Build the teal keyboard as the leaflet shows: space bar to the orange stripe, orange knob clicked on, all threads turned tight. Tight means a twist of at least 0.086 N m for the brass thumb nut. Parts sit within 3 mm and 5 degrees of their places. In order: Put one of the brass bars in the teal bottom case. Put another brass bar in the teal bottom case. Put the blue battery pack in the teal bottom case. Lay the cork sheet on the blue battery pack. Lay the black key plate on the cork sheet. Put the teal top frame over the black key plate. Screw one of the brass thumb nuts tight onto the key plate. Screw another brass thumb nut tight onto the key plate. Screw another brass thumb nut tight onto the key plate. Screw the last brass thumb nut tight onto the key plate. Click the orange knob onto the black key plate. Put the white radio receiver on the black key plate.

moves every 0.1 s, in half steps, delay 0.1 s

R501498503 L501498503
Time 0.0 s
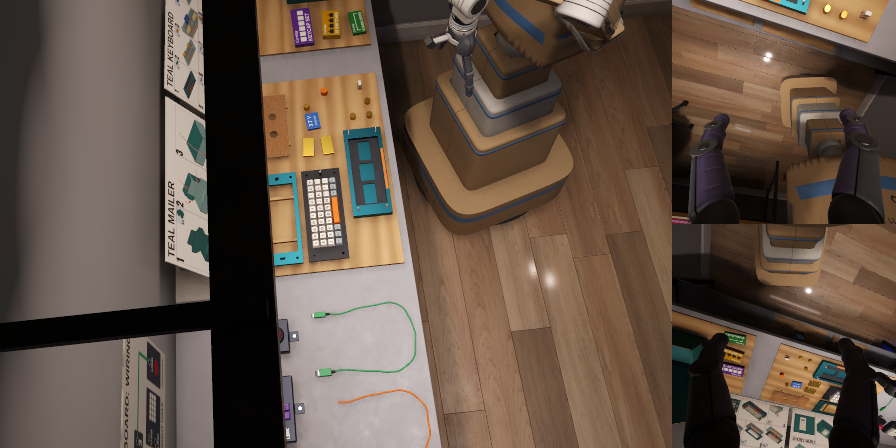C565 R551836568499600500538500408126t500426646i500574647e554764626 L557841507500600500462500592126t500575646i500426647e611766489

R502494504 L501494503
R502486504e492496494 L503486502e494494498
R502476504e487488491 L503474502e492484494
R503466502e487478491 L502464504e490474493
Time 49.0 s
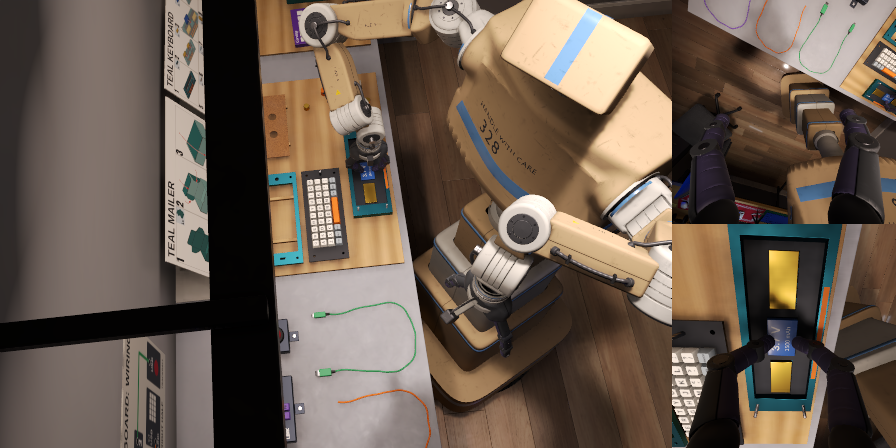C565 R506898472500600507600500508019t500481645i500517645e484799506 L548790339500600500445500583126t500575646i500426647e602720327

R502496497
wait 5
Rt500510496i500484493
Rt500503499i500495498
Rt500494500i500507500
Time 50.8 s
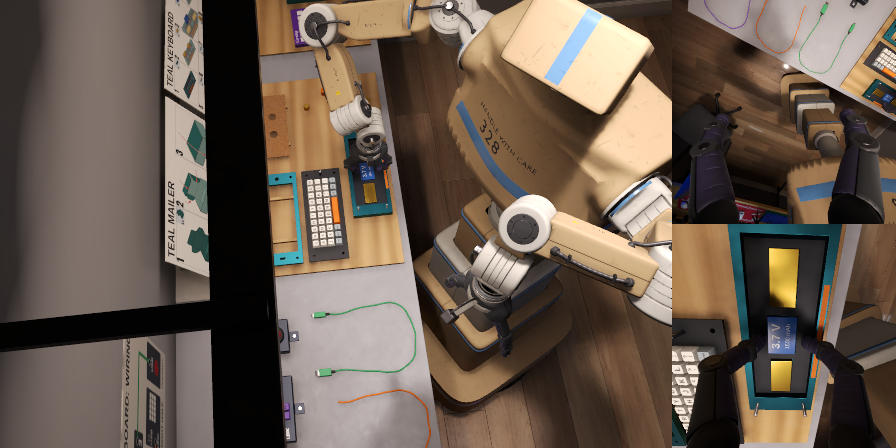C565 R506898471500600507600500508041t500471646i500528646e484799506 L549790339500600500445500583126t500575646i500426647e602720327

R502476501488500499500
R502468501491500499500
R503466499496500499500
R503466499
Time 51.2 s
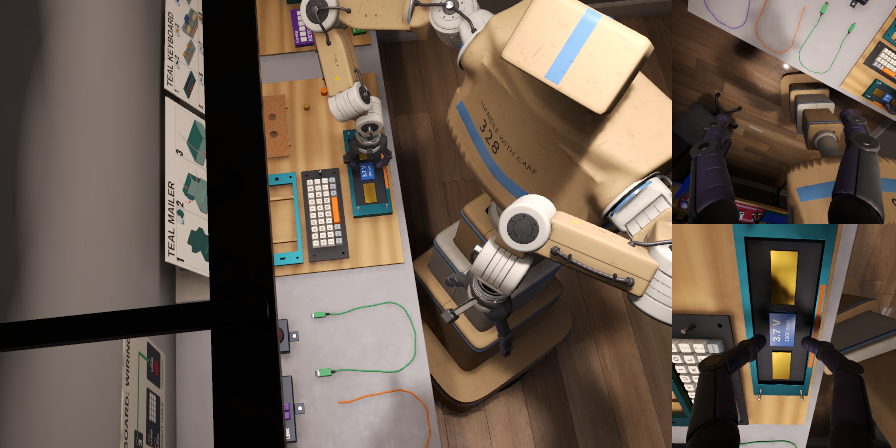C565 R506893472500600500600500508041t500471646i500528646e485795512 L549790339500600500445500583126t500575646i500426647e602720327

R501474498
R503486499
hold
hold
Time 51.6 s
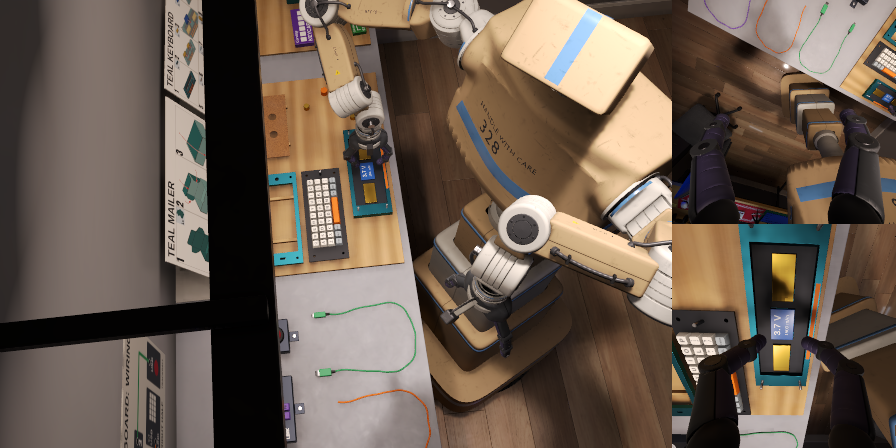C565 R506889471500600500600500508041t500471646i500528646e485793513 L548790339500600500445500583126t500575646i500426647e602720327

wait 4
Rt500498501i500502501
Rt500487503i500513503
Rt500472504i500529504
Rt500464501i500539500
Rt500470498i500534497
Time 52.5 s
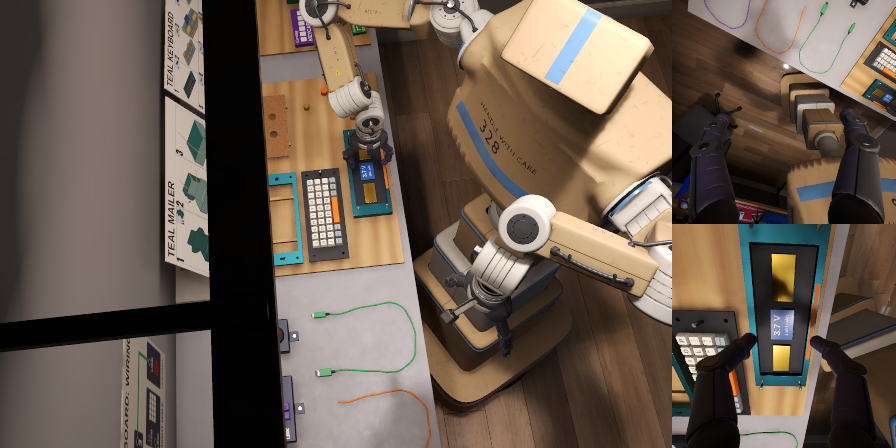C565 R506889471500600500600500508077t500452650i500546650e485793513 L548790339500600500445500583126t500575646i500426647e602720327

Rt500482496i500521496
Rt500488496
Rt500493498
Rt500497499
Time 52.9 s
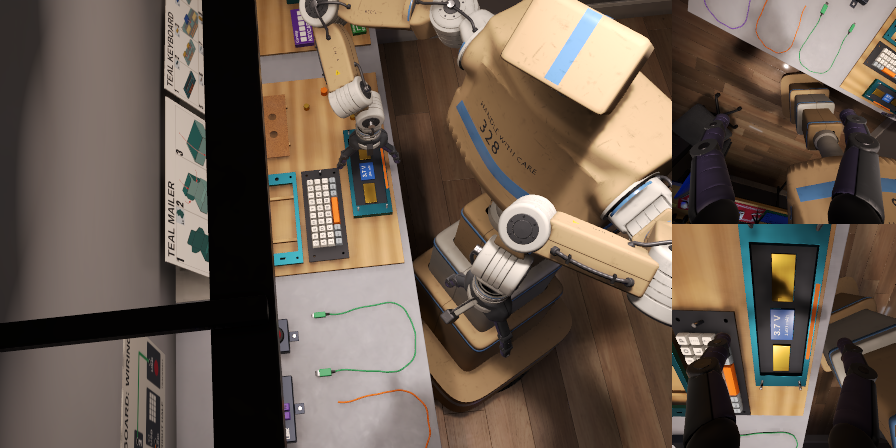C565 R506889471500600500600500508126t500425646i500573647e485793513 L548790339500600500445500583126t500575646i500426647e602720327

hold
R495488504500504500500t500514500i500489500
R483476510500512500500t500513500
R463476523500528500500t500512500i500489500
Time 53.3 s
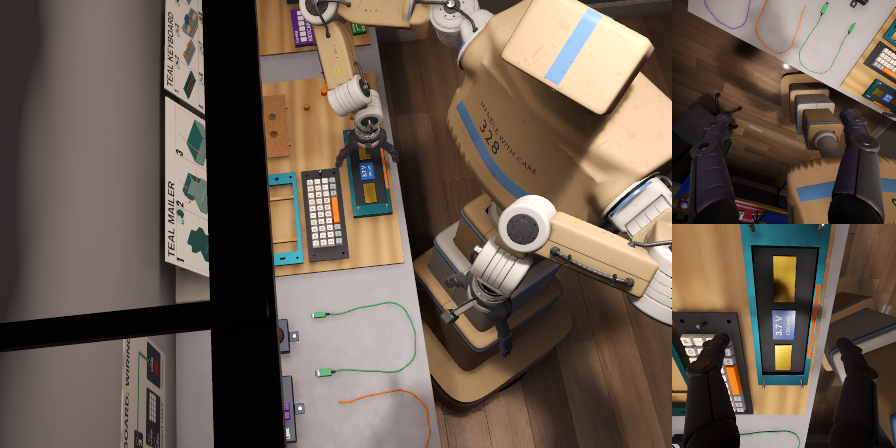C565 R505887472500600500600500506120t500431647i500568647e485792514 L548790339500600500445500583126t500575646i500426647e602720327

R438486537499546502500t500507499i500490499
R424494547500556500500t500506500i500490500
R420496549500558500500t500505500i500489500
R416498549502560501500t500506500i500489500
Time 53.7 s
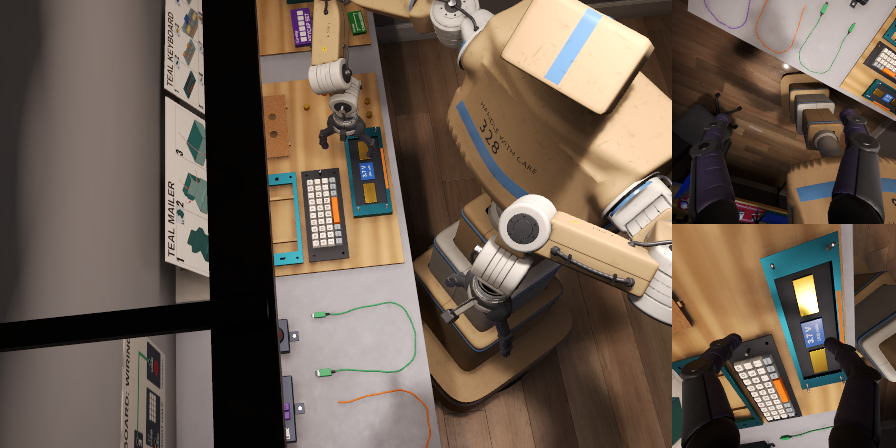C565 R490885481501600500596499471096t500442646i500555647e489786524 L549790339500600500445500583126t500575646i500426647e602720327

R418498548502560501500t500507500i500489498
R416496549501562503500t500508500i500489494
R418496548501558503500t500508500i500488488
R417496550501560503500t500508498i500488485
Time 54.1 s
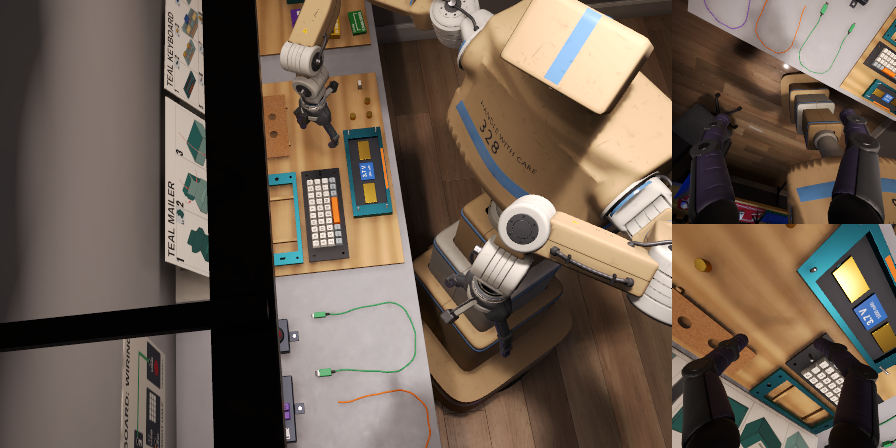C565 R472885491501600500573499432074t500451646i500541644e492784530 L548790339500600500445500583126t500575646i500426647e602720327

R417496550502560501500t500507495i500490489e490496486
R420496547502558501500t500508492i500497494e482500473
R418496548502560501500t500509489i500498498
R430508542502552501500t500511492i500498499
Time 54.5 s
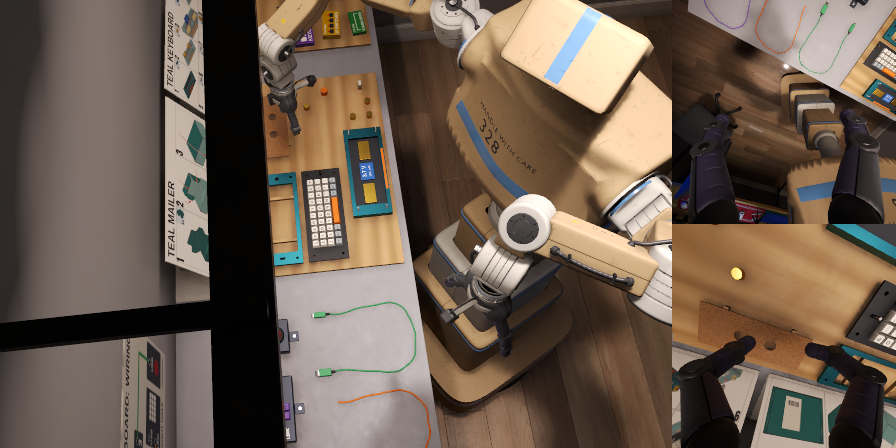C565 R453885502501600499535499406053t500461640i500530631e490783527 L548790339500600500445500583126t500575646i500426647e602720327

R449530533502538504500t500507501i500492498
R469544520502524504500t500499500i500499500
R488542507501510503500t500499495
R500530500t500500493
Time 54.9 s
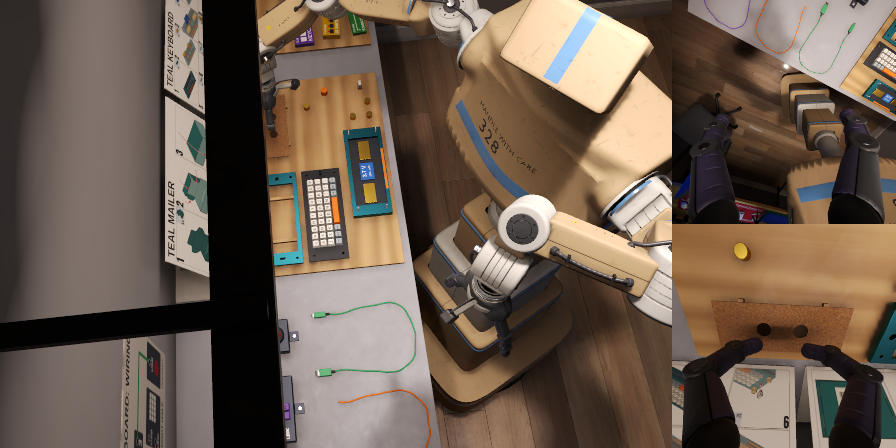C565 R442893509501600499510499400042t500467636i500526630e486789518 L548790339500600500445500583126t500575646i500426647e602720327

R504512501t500503495
Rt500500501i500499500
R503496499502500501500t500503501i500493498
Rt500500501i500498500
